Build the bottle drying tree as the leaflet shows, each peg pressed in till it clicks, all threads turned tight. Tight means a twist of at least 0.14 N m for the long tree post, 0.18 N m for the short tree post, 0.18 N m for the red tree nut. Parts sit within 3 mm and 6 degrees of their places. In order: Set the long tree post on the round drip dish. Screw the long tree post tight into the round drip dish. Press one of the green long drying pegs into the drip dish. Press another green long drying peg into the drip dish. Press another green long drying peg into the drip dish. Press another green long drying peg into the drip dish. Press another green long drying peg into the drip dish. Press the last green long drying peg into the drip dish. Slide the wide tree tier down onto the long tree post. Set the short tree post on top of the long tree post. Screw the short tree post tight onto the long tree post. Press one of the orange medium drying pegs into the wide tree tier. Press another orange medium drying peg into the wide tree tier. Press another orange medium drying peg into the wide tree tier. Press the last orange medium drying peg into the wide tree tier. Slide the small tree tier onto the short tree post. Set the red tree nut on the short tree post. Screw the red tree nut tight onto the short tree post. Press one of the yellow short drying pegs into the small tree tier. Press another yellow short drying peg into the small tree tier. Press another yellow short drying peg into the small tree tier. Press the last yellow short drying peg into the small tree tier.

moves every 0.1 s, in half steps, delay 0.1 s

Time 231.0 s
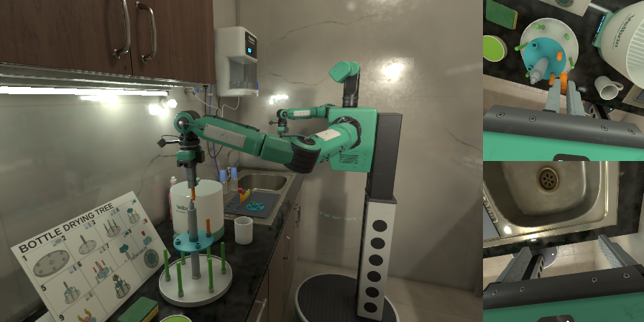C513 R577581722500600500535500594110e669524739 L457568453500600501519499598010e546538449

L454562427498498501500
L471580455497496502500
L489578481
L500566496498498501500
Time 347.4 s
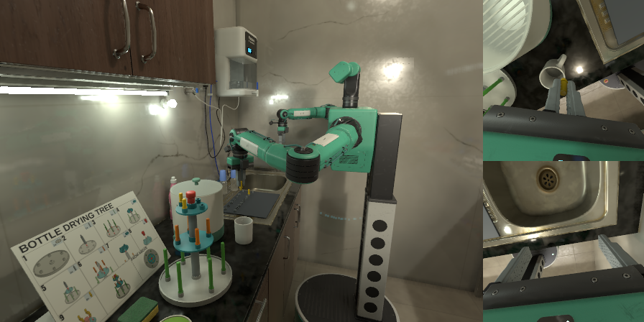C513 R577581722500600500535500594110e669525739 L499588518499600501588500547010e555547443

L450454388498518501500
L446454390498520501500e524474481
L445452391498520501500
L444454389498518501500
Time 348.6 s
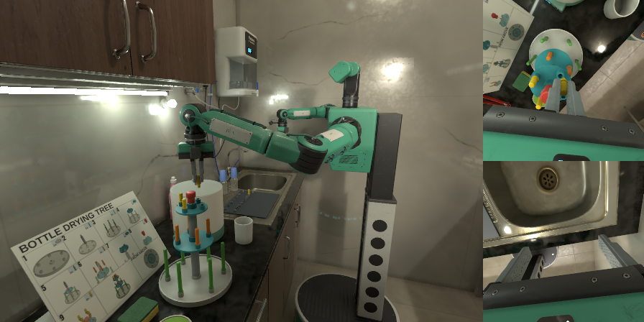C513 R577581722500600500535500594110e669524739 L466565455500600501600500506010e554540443

L501530502498510501500
hold
hold
hold
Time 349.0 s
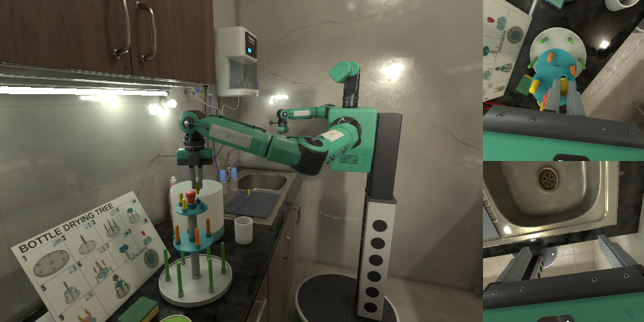C513 R577581722500600500535500594110e669524739 L466569455500600500600500502010e555540442

L503498501
hold
L505498501
hold
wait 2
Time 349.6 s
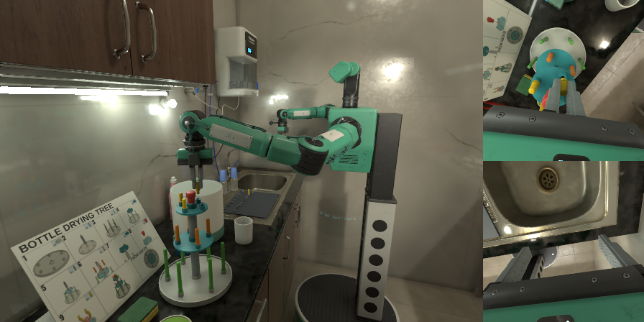C513 R577581722500600500535500594110e669524739 L466569455500600500600500502010e555540442

L502508496501502502500
L502518492
L503520493
L502518496
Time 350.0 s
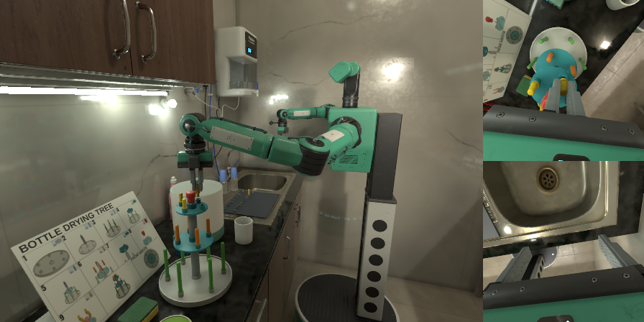C513 R577581722500600500535500594110e669524739 L466572454499600501600501501010e556541441

L502516499
L503514501
L503510501
hold
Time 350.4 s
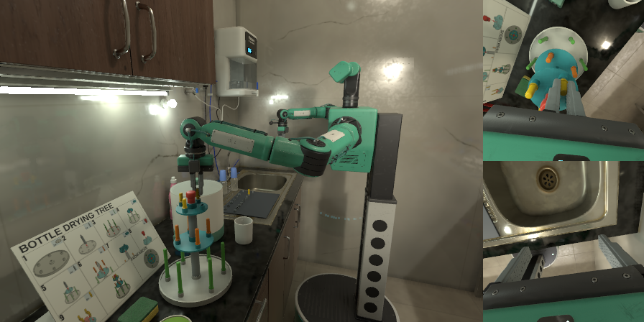C513 R577581722500600500535500594110e669524739 L466575454499600500600501501010e557541441

hold
hold
L503514501e502498499
L503522501e502500499
L503528501e502502499
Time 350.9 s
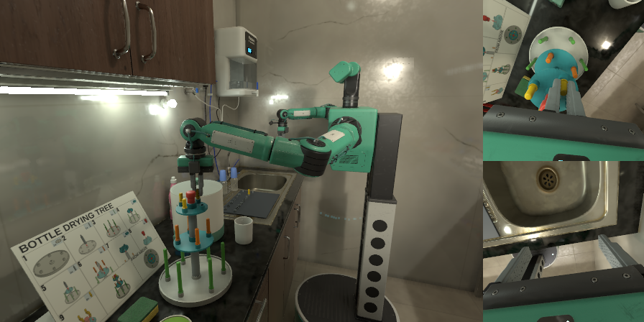C513 R577581722500600500535500594110e668525739 L466575454498600500600502501010e557541440

L503534501
L502530499
hold
L502520499
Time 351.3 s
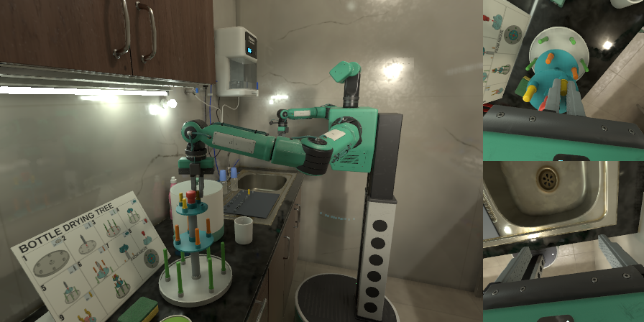C513 R577581722500600500535500594110e668524739 L466576454498600500600502501010e558541440

L502510499
L503502501
L503496501
L503494501
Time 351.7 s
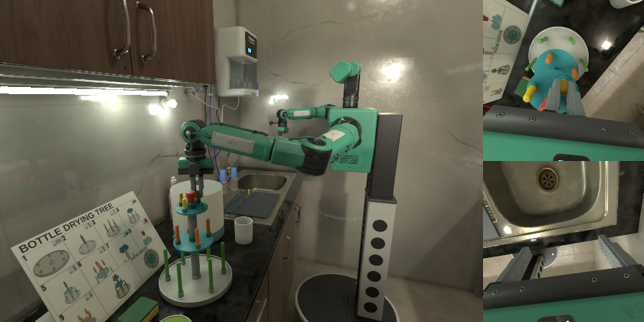C513 R577581722500600500535500594110e668525739 L466576454499600500600501501010e557541440

hold
hold
hold
L503494501500500500513
hold
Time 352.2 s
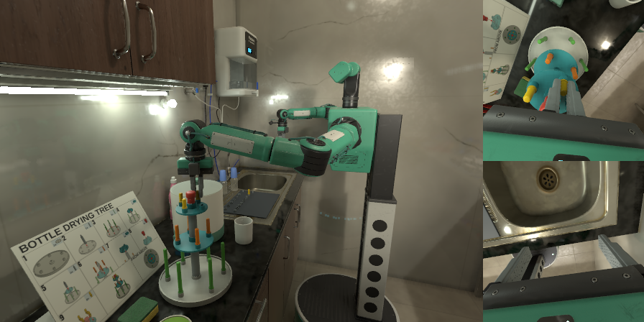C513 R577580722500600500535500594110e669525739 L466576454499600500600501501010e557541440

hold
hold
L503486501
L503464501
